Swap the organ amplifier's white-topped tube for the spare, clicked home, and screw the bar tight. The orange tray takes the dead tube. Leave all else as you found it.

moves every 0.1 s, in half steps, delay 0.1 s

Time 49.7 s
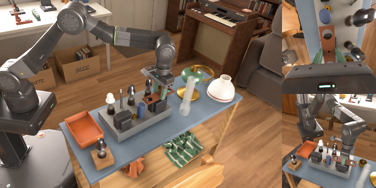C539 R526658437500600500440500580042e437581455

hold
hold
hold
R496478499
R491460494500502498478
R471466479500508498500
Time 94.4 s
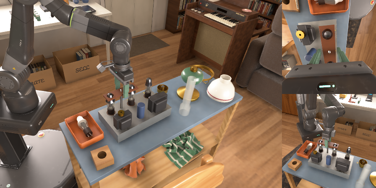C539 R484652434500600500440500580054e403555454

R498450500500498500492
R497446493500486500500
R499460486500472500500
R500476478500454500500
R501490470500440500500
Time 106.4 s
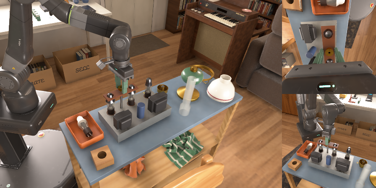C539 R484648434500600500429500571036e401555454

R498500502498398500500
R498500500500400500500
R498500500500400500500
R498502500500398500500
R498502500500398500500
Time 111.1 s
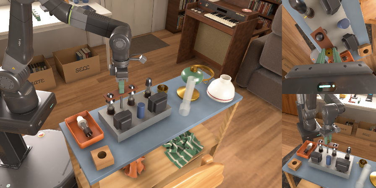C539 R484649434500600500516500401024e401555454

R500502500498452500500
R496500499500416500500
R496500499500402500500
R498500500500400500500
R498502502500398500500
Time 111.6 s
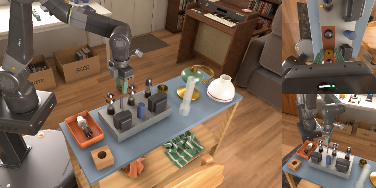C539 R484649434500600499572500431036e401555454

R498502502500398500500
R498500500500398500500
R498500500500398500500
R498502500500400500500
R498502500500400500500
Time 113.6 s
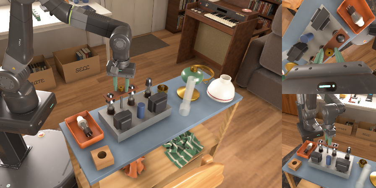C539 R484649434500600500400500500036e401555454

R498502500500400498500
R498502500500400500500
R498502500500406500464
R498500500500444500500
R498500500
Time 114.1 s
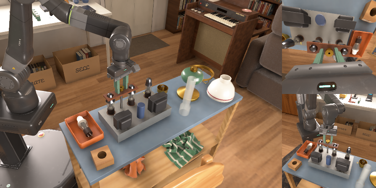C539 R484649434500600500438500422036e401555454

R500502502500502500500
R498502502500514500500
R500502502500548498500
R500502502500584500500
R500502502500598500500
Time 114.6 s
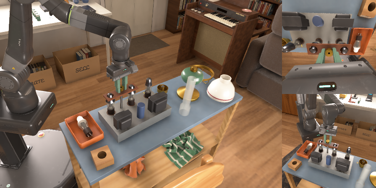C539 R484649434500600500421500438024e401555454

R500502502500602498500
R500502502500604500500
R500502502500602500500
R500502502500602500500
R502502502500602500500
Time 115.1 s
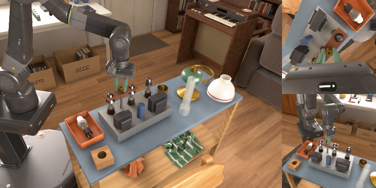C539 R483649434500600500404500529024e401555454

R502502502500602500500
R502502502500604500500
R502502502500604500500
R502502500500602500500
R502502500500602500500
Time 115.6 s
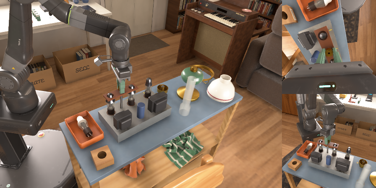C539 R483649434500600500471500596024e401554454

R502502500500602500500
R502502500500602500500
R502502500500602500500
R502502500500604500500
R502502500500604500500
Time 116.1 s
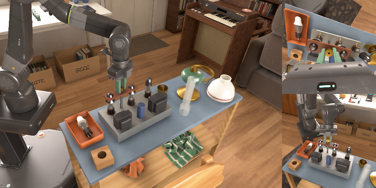C539 R483649434500600500563500578024e401554454

R502502498500602500500
R502502498500602500500
R502502498500602500500
R500502498500602500500
R500502498500604500500
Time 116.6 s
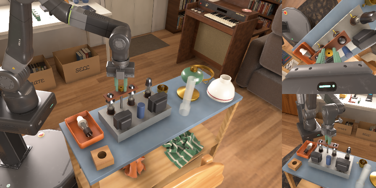C539 R484649434500600500600500492024e401555454

R500502498500604500500
R500502498500602500500
R500502498500602500500
R500502500500602500500
R498502500500596500500
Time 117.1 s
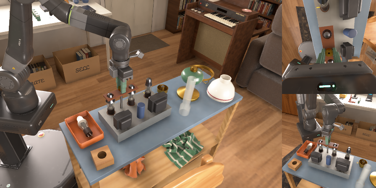C539 R484649434500600500549500413024e401555454

R498502500500560500500
R498502500500520500500
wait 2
R498502500500500500512
R498502500500498500500
R498502500500494500500
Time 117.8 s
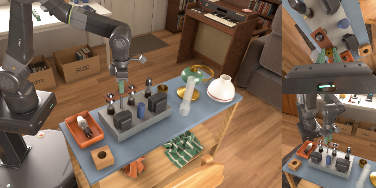C539 R484649434500600500515500401024e401555454

R498502500500486500500
R498500500500452500500
R498500500500416500500
R498500500500402500500
R498502502500400500500
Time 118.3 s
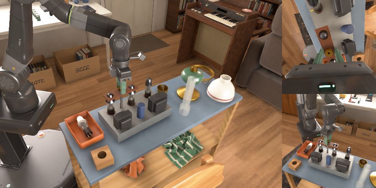C539 R484649434500600500550500413036e401555454

R498502502500398500500
R498500500500398500500
R498500500500400500500
R498500500500400500500
R498502500500398500500
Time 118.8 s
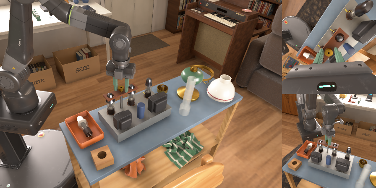C539 R484649434500600500600500492036e401555454

R498502500500398500500
R498502500500400500500
R498500500500400500500
R498500502500398500500
R498502502500398500500
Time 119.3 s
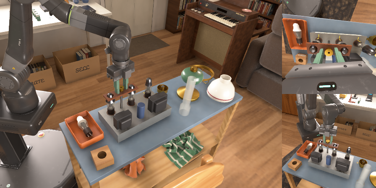C539 R484649434500600500562500578036e401555454

R498502500500400500500
R500502500500400500500
R500500500500398500500
R498500500500398500500
R496502499500400500500
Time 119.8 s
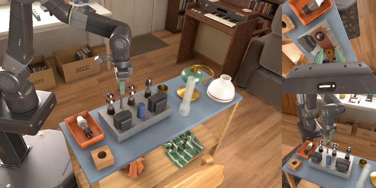C539 R484649434500600500470500595036e401555454

R498502500498400500500
R498500500498398500500
R498500502500398500500
R498502502500400500500
R498502500500400500500
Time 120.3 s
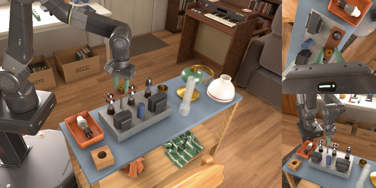C539 R484649434500600500404500529036e401555454

R498502500500398500500
R498500500500398500500
R498500500500400500500
R498500500500408500464
R498502500500444500500
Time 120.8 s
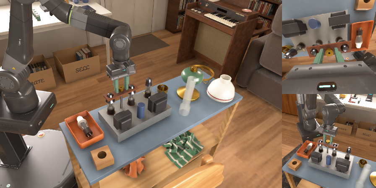C539 R484649434500600500422500437036e401555454

hold
R498502502500502498500
R498500502500514498500
R498500500500548500500
R498502500500584500500
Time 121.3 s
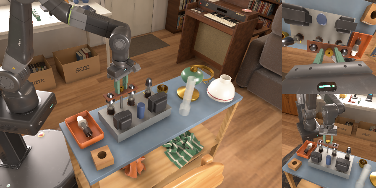C539 R484649434500600500436500423036e401554454

R498502500500598500500
R498500500500600500500
R500500502500600500500
R500500502500602500500
R500500502500602498500
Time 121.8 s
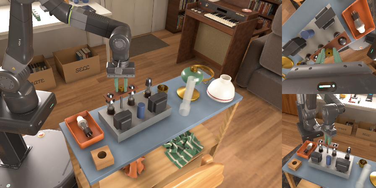C539 R484649434500600500400500501026e401555454

R500500500500600498500
R502500500500600498500
R502500500500602498500
R502500500500602498500
R502500500500602498500
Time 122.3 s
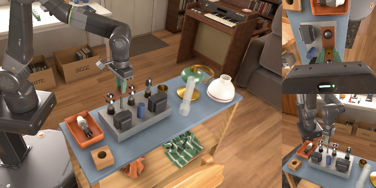C539 R483649434500600500445500584026e401555454

R502500500500600498500
R502500500500600498500
R502500500500602498500
R502500500500602498500
R502500500498602500500
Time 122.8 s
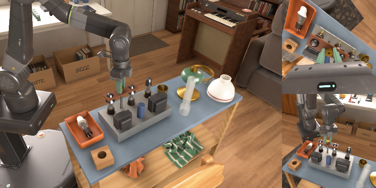C539 R483649434500600500538500592026e401555454

R502500500498602500500
R502500500500600498500
R502500500500600498500
R500500500498602498500
R500500500498602498500
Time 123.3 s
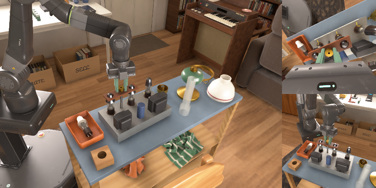C539 R484649434499600500598501521026e401555454

R500500500500600498500
R500500500500600498500
R500500500500602498500
R500500500500602498500
R500500500500600498500
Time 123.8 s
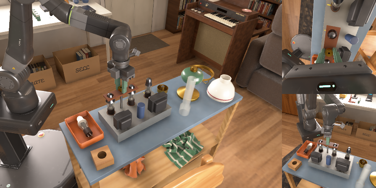C539 R484649434500600500572500431026e401555454

R500500500500594500500
R500500500500558500500
R500500500500520498500
hold
hold
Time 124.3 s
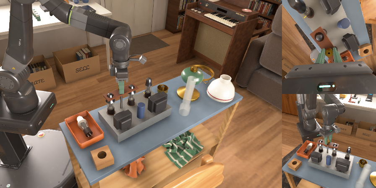C539 R484649434500600500515500401026e401555454

R500500500500498500510
R500500500500496500500
R500500500500494500500
R500500500500484498500
R498502500500448500500
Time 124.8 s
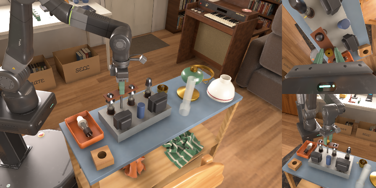C539 R484649434500600500519500402036e402555454

R496500499498412500500
R498502502500396500500
R498500502500394500500
R498502500500394500500
R498502500500394500500
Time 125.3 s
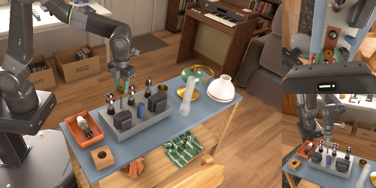C539 R484649434500600500587500450036e401555454

R498502500500394500500
R498500500500394500500
R498500500500394500500
R498500500500396500500
R498502500500396500500
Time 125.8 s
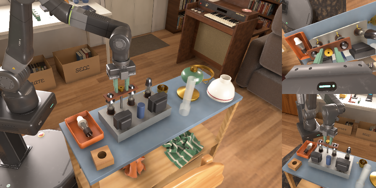C539 R484649434500600500588500548036e401555454

R498502502500394500500
R498502502500394500500
R498500500500394500500
R498500500500394500500
R498502500500394500500
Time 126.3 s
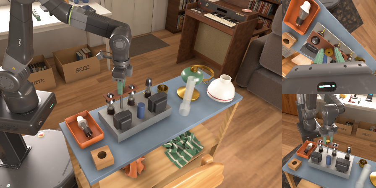C539 R484649434500600500505500600036e401555454

R498502500498394500500
R498500500498394500500
R498500502500394500500
R498502500500394500500
R498502500500394500500
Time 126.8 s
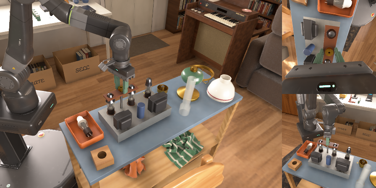C539 R484649434500600500418500557036e401555454

R498500500500394500500
R498500500500394500500
R498502500500402500500
R498502502500440500500
R498500502500480500500
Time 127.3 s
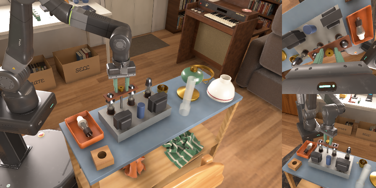C539 R484649434500600500406500466036e402555454

R498500500
R498502500500500498464
R498502500
hold
hold
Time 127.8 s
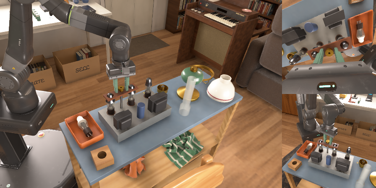C539 R484649434500600500407500463036e401555454

hold
hold
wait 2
R500500500500546500500
R500500500500592500500
R500500500500608500500
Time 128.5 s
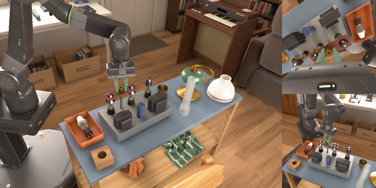C539 R484649434500600500401500486026e401555454

R500500502500610500500
R500500502500610500500
R500500500500610500500
R502500500500610500500
R502500500500610500500
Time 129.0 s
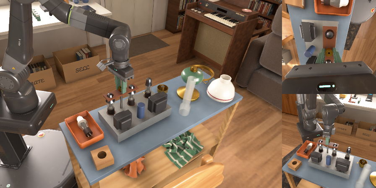C539 R483649434500600500438500578026e401555454

R502500500500610500500
R502500500500606498500
R502500500500586498500
R502500500500566498500
R502500500500556498500
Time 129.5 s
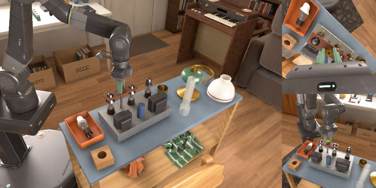C539 R483649434500600500524500597026e401555454

R502500500500554498500
R502500500500554500500
R502500500500554500500
R502500500500554498500
R502500500498554498500
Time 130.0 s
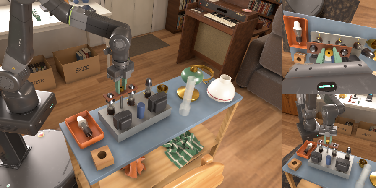C539 R483649434499600500569500573026e402555454

R502500500498554498500
R502500500500554498500
R500500500500554500500
R500500500500554500500
R500500500500554498500
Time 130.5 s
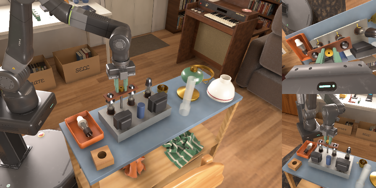C539 R484649434500600500595500530026e401555454

R500500500500554498500
R500500500500554500500
R500500500500554500500
R500500500500556500500
R500500500500554500500
